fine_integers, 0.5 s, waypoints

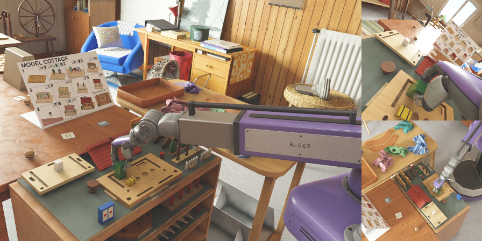R 605 460 79, 1 3 -100, 91 42 2, 30, tips 15 25 122, 24 70 123, 6 70 123, -8 28 66, -17 31 57. Base. Camera -254 709 692, 80 -42 -43, -42 -90 10
60520,45988,7885,-16870,-26387,-423,2993,1462,2477,12160,2362,6972,12300,636,6967,12298,-782,2781,6569,-1677,3090,5700,0,0,0

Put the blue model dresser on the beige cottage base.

60518,45986,7887,-16870,-26387,-425,3574,1459,2227,12159,2358,7284,12301,637,7314,12297,-881,2978,7403,-1794,3184,6648,0,0,0
